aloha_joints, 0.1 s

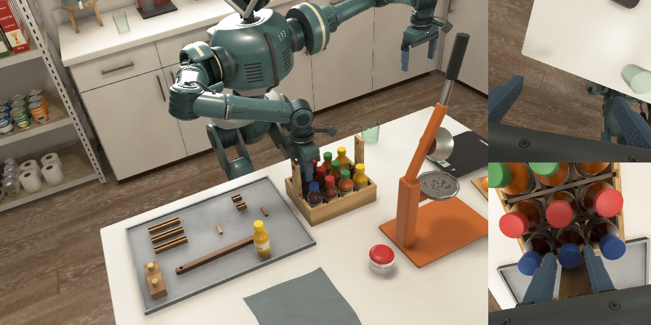R joints 106 30 -114 101 -78 72 -15, 452 -114 882, -1 0 -100, 99 -16 -1, 34. L joints 6 96 9 111 101 -101 22, 345 443 999, 0 0 -100, 0 -100 0, 110. Torso joints 334. Base. Camera 1293 -668 1720, -73 32 -61, 50 85 -15
[0.097, 1.674, 0.153, 1.942, 1.760, -1.765, 0.392, 1.00, 1.855, 0.523, -1.994, 1.757, -1.361, 1.260, -0.266, 0.31, 0.334, 0.000, 0.000, 0.000]

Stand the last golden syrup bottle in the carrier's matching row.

[0.099, 1.672, 0.153, 1.942, 1.759, -1.767, 0.392, 1.00, 1.913, 0.537, -1.948, 1.751, -1.301, 1.335, -0.288, 0.31, 0.334, 0.000, 0.000, 0.000]
